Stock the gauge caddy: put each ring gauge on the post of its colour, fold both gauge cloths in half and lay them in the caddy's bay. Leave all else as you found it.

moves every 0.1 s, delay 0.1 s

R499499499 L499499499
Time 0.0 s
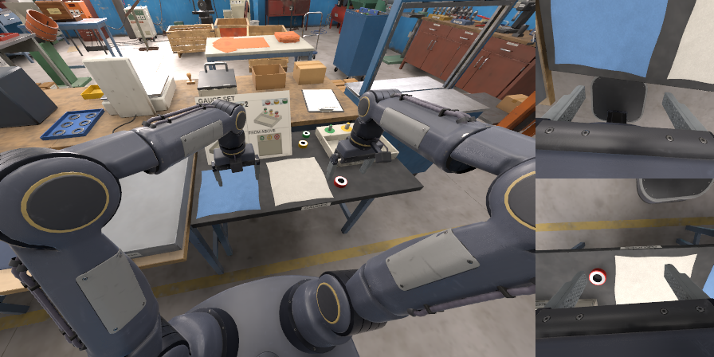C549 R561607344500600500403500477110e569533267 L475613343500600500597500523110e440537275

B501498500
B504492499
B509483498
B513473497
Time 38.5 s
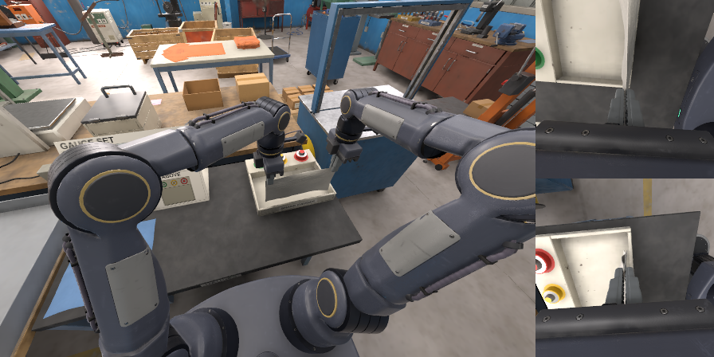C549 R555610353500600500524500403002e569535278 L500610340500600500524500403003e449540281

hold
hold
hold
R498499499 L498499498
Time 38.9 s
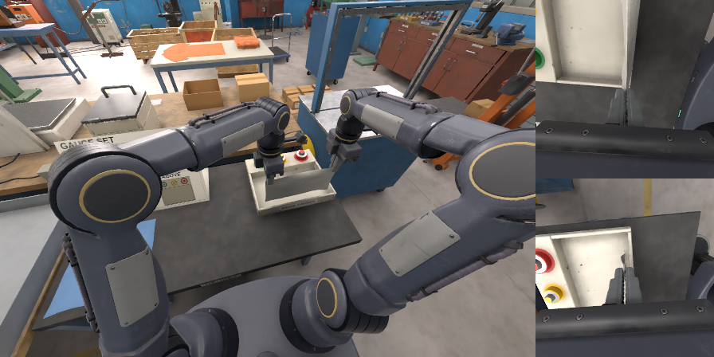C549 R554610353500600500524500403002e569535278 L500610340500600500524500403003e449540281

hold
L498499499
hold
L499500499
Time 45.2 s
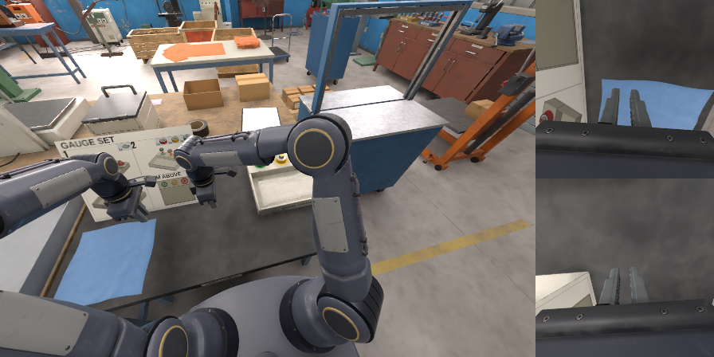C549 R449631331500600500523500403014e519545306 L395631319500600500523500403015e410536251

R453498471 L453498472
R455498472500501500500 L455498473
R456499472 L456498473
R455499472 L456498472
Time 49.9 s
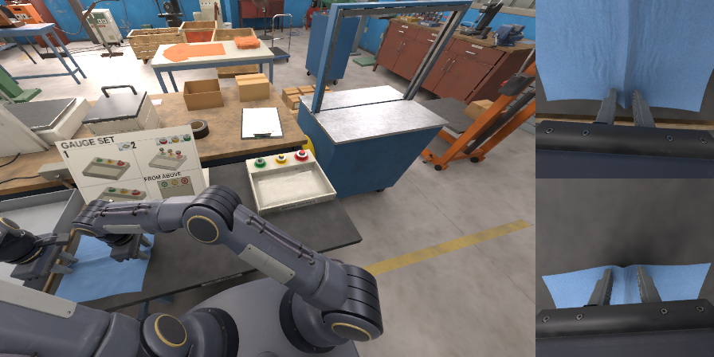C549 R396654300499600500521500402029e472576292 L341654289499600500521500402022e393547254

hold
R502504500500500499497 L501503499
hold
hold
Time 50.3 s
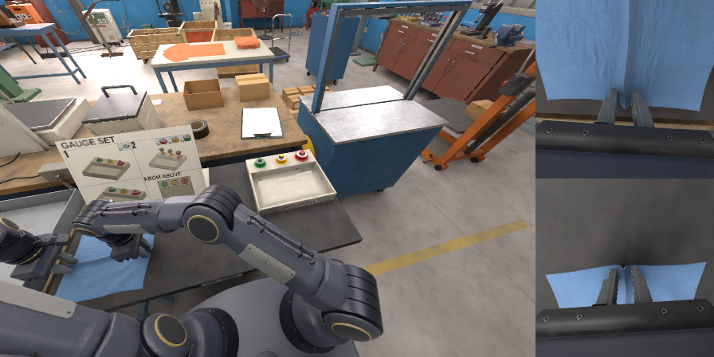C549 R396654300500600500521500402019e472576292 L342654289499600500521500402020e393547254

hold
R502500499 L501500499
R502497499 L501497499
R502496499 L501497499500500500497
L502497499500500500491
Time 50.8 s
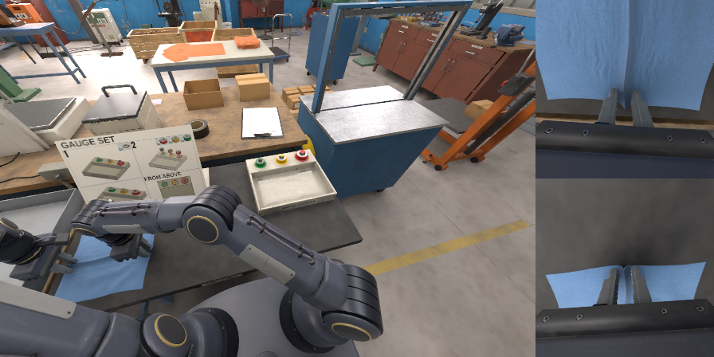C549 R397653300500600500521500402017e473576291 L342653288500600500521500402019e394546254

R501498499
hold
L501499499500500500504
hold
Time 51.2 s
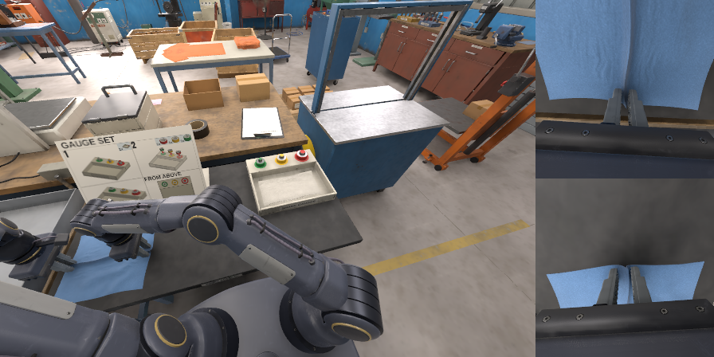C549 R397653300500600500521500402017e473576291 L342653288500600500521500402009e394546254

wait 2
L501499500
hold
R502499499500500500483 L501499500500500500482
hold
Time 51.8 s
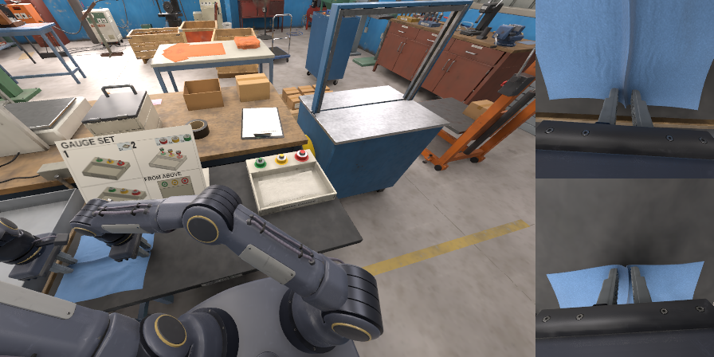C549 R397653300500600500521500402017e473576291 L342653288500600500521500402018e394546254

R501499500
L501499499
hold
hold
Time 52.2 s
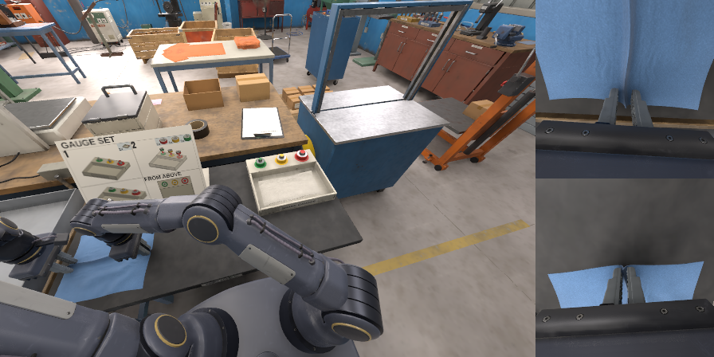C549 R397653300500600500521500402003e473576291 L342653288500600500521500402018e394546254

hold
hold
hold
hold
R501489499 L501489499
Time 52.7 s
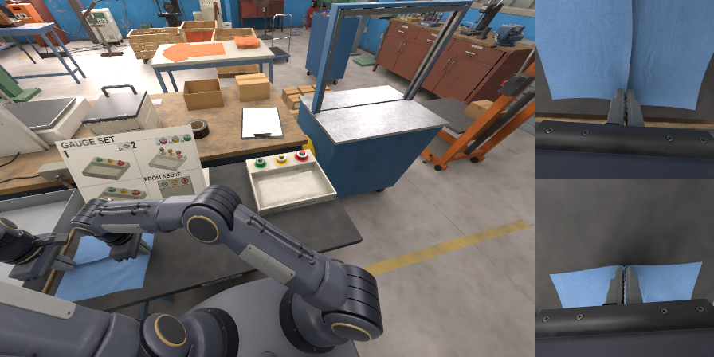C549 R397653300500600500521500402002e473576291 L342653288500600500521500402003e394546254

R502477499 L501477499
R503463499 L502463500
R504456499 L504454501
R508449501 L509448502
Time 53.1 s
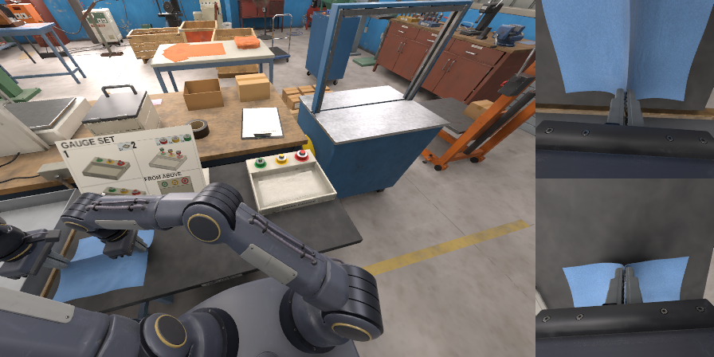C549 R397644300500600500521500402002e474572290 L342644288500600500521500402003e397543251

R514448502 L514448502
R520449504 L520449504
R526452506 L525451506
R533462512500500500500 L533461511500500500500
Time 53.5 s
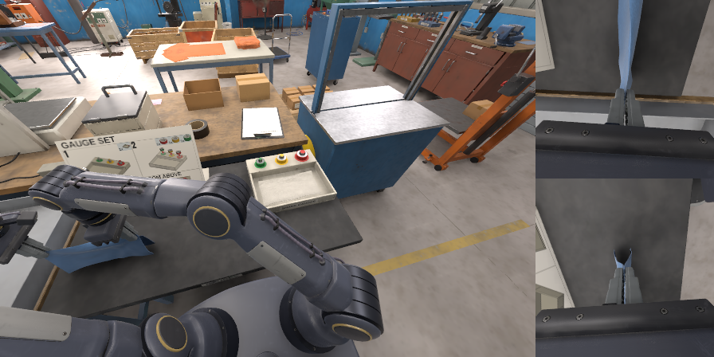C549 R402622301500600500521500402002e480563289 L347623290500600500521500402003e406537244

R540470518 L540470518
R545484524 L544484523
R547494527 L546494526
R548499528 L548499528
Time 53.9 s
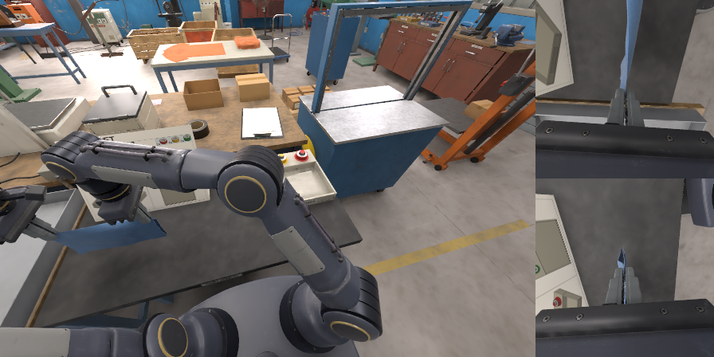C549 R417610308500600500521500402002e495551294 L363610297499600500521500402003e412534238

R548499528 L548499528
R547499528 L547500527
R548499529500499500500 L548500528501499500500
R547499528 L548499528
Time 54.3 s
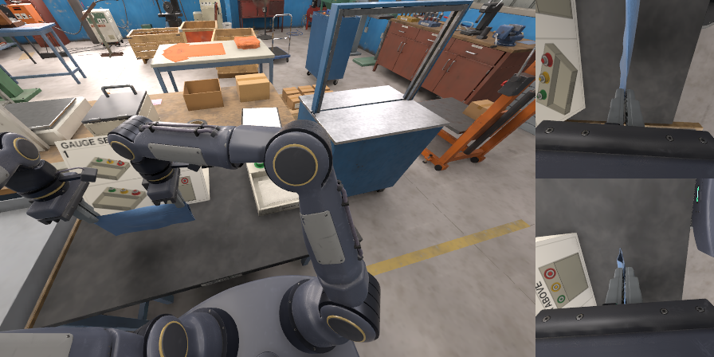C549 R437610320500600500521500402002e513543299 L383610309500600500521500402003e413534238

R547499528 L547499527
R548499529 L548500527500500499500
R548499529 L548499528
R547500527 L547499527
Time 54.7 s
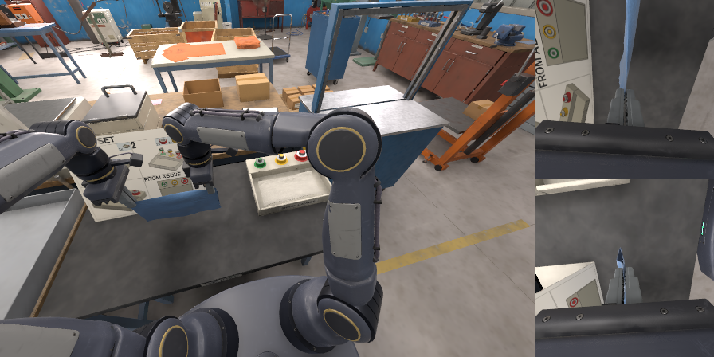C549 R457610333500600500522500402002e528539300 L402610320499600500522500402003e412534244

R548500528 L547499528500499500500
R547499528 L547499528
R547499529501499500500 L548500528
R548499529 L548500527
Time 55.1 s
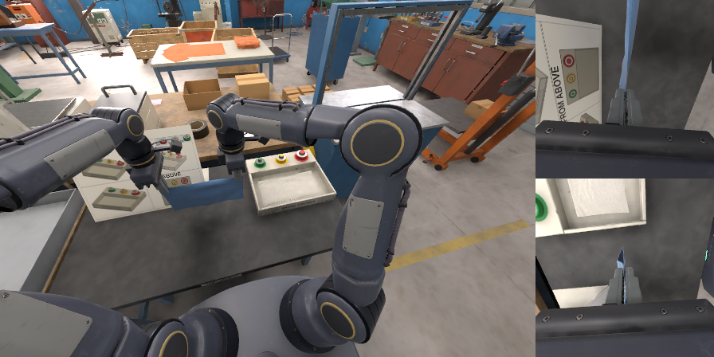C549 R477610345499600500522500402002e540538300 L422610332500600500523500403003e413536256

R547499528 L546499527
R546499527500500499500 L546499527
R547500528 L547500527
R546499528 L546500527
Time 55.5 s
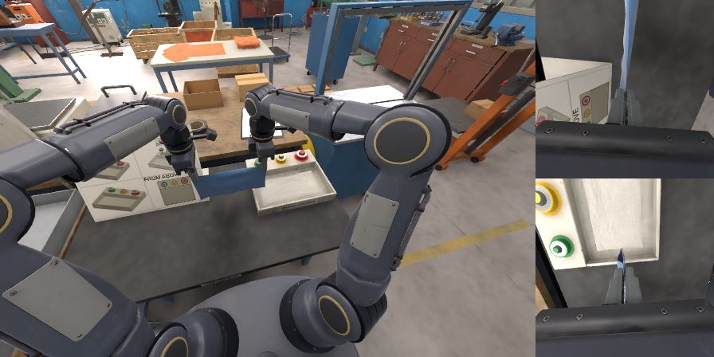C549 R497610357500600500523500403002e549538300 L442610344500600500523500403003e419539271

R548499529 L547499528501499500500
R546500528 L546499527
R546500527500499500500 L546500527
R546499528 L546500527
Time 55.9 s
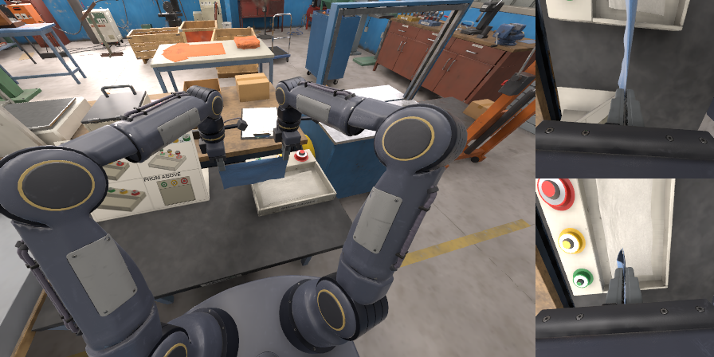C549 R517610369500600500523500403002e555540301 L462610356499600500524500403003e430544285

R546499528 L545500527
R543499526 L543499526
R540500523 L540499524
R532499519 L532500518
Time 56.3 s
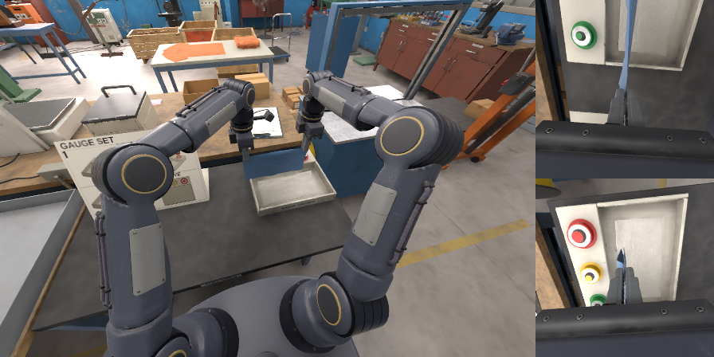C549 R536610381499600499524500403002e559544306 L481610368499600500524500403003e445554298

R522499513 L522500513
R510499506 L510499506
R503499501
hold
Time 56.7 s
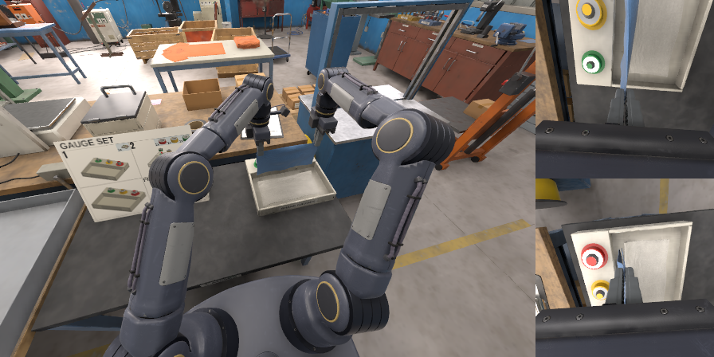C549 R546610387499600500523500403002e560547310 L492610374499600500524500403003e457563304

hold
L499499499
L499499499500499500500
R498499499
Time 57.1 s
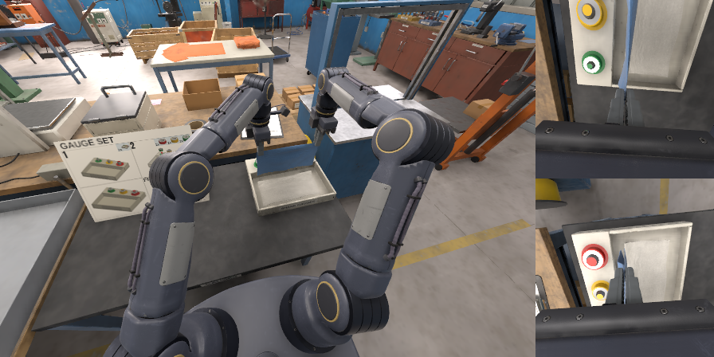C549 R546610387500600500524500403002e560547310 L492610374500600500524500403003e457563304

R497499498
hold
hold
hold
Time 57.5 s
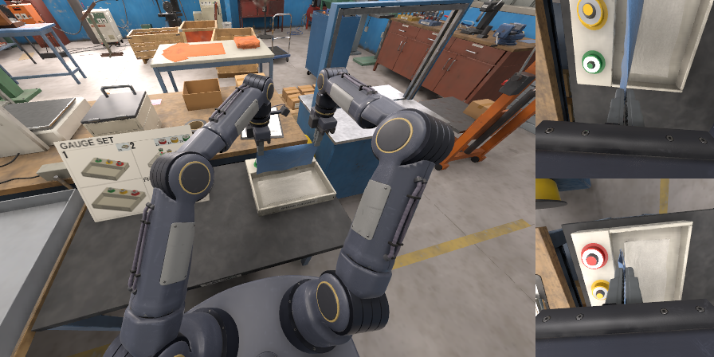C549 R546610387500600500524500403002e560547310 L492610374499600500524500403003e457563304

hold
hold
hold
hold
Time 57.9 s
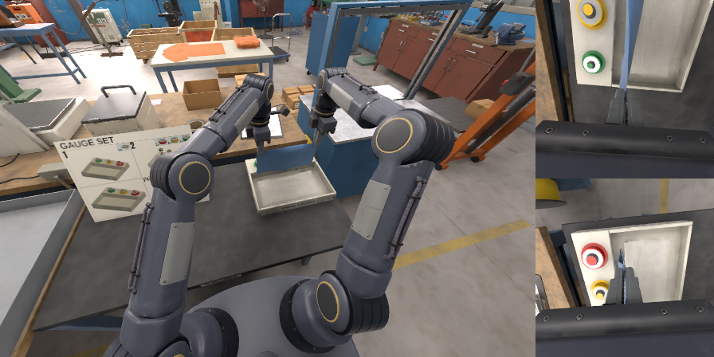C549 R546610387500600500524500403002e560547310 L492610374499600500524500403003e457563304

hold
hold
hold
hold
hold
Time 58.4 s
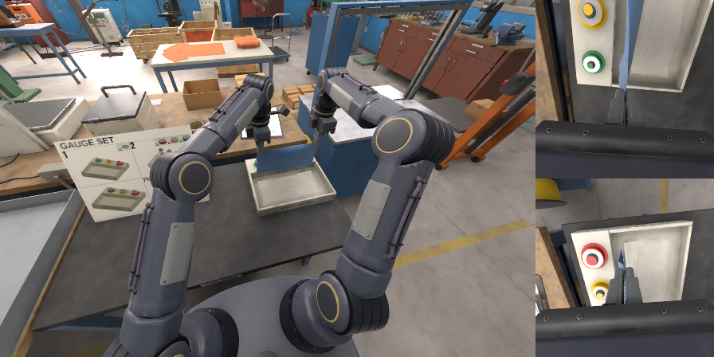C549 R546610387500600500524500403002e560547310 L492610374499600500524500403003e457563304

hold
R498513504 L497513504
R497528508501499500500 L496528507500500499500
R499537500 L498537499
R503537486 L502537485
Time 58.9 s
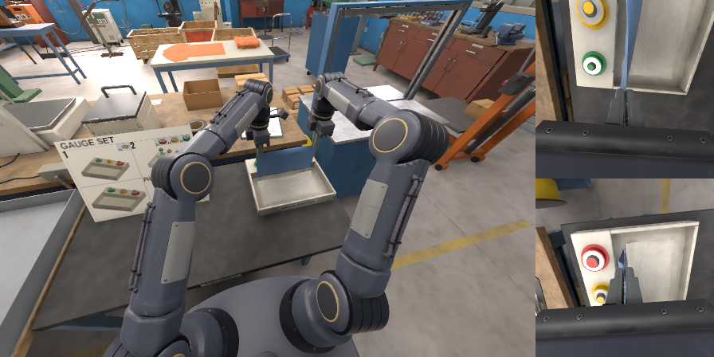C549 R545616389500600500524500403002e560549312 L491616376500600500524500403003e456565306

R507529471 L506529470
R508526463 L508526462
R509526462 L509526461
R508530465 L508531465
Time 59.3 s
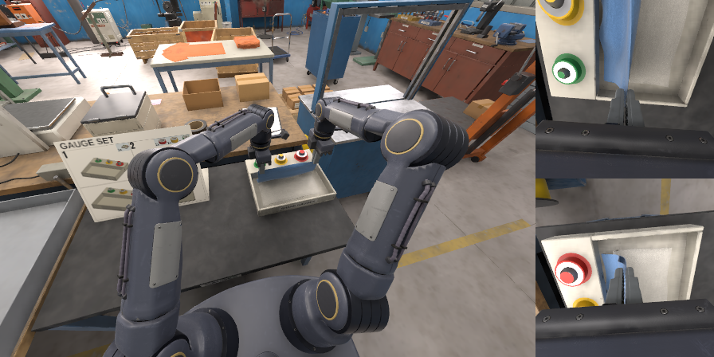C549 R548630379500600501524501403002e564545306 L493630366500600500525500403003e450557301

R508532468 L507533468
R507531470 L506531470
R506526475 L505526474
R504518482 L504518482
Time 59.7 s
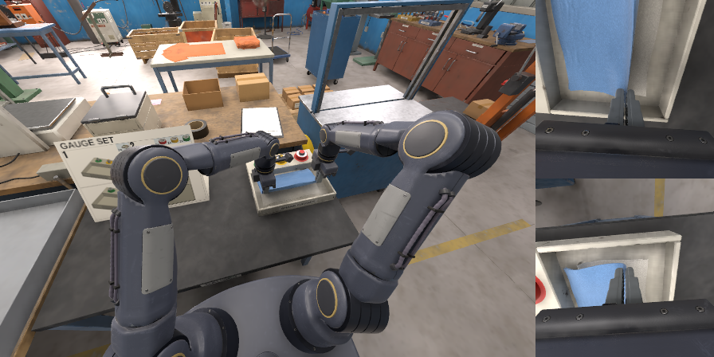C549 R551644366500600501524501403002e567543300 L496643352500600500524500403003e449554298

R501510490 L502510490
hold
hold
hold
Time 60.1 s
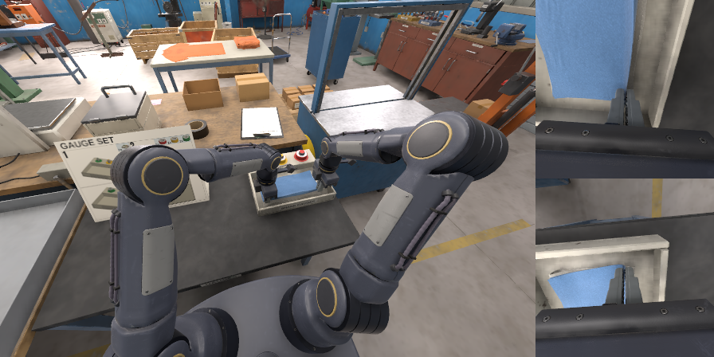C549 R552649361500600501524501403002e568543300 L498649347500600500524500403003e449553297

hold
L499499499
L498500498
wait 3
R500499499500500500512 L499499499500501500511
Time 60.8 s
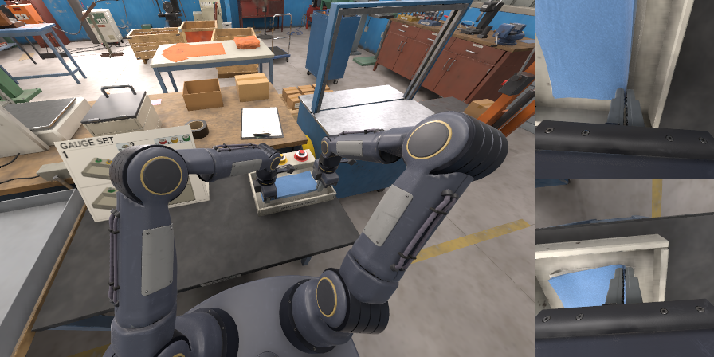C549 R552649361500600501524501403002e568543300 L497649347500600500524500403003e449553297

hold
L499499499500500500500
hold
hold
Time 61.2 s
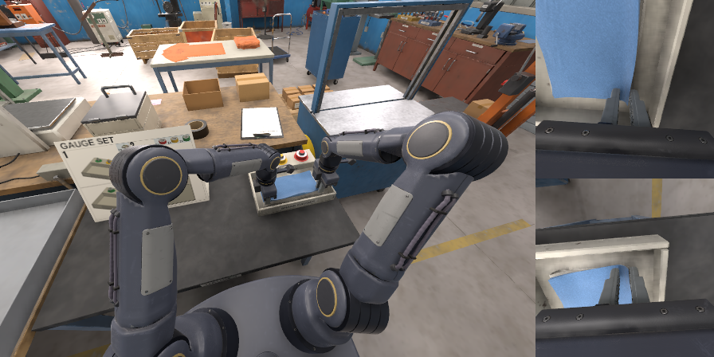C549 R552649361499600500524501403014e568543300 L497649347500600500524500403014e449553297

hold
R500498497 L500499498
R501497495500500499500 L500498496
R501496493 L501495494
R501494493 L501493493
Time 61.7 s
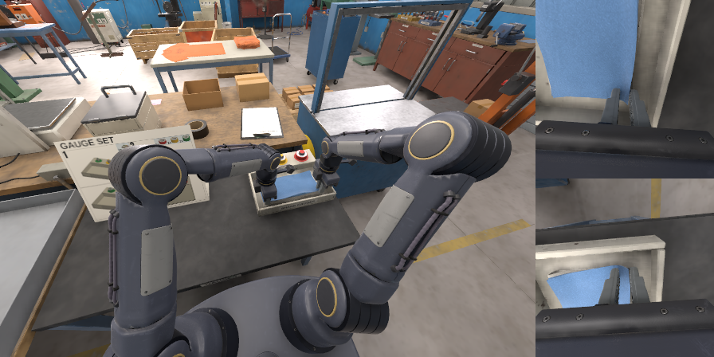C549 R553648360500600500524500403014e568542299 L497648346500600500524500403014e449553297

R501490493 L501490492
R501486493 L501487493
R500479495 L500480495
R499470497 L500470498
